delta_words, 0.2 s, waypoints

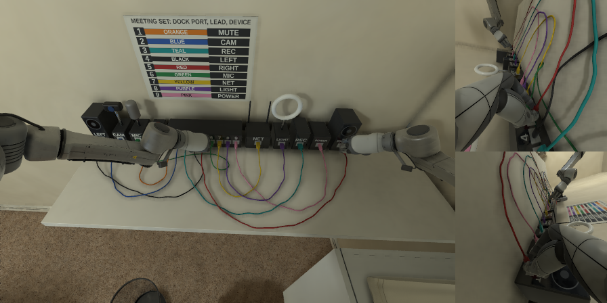R 466 588 551, 1 78 62, -100 0 2, 0, tips 16 39 135, 17 62 136, 7 47 71, -11 45 63. L -103 589 567, 2 77 64, -100 0 4, 0, tips 17 -39 134, 17 -62 137, 7 -47 71, -11 -45 63. Base. Head 0 47. Camera 633, 0 73 68, 100 0 0

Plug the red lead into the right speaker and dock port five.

R down 1 away 4 tipaway 0t500509497i501491497m500500500r500501499 L right 0 tipaway 0 open 1t502493498i501508498m500500500r500500500 B500500500 E500500
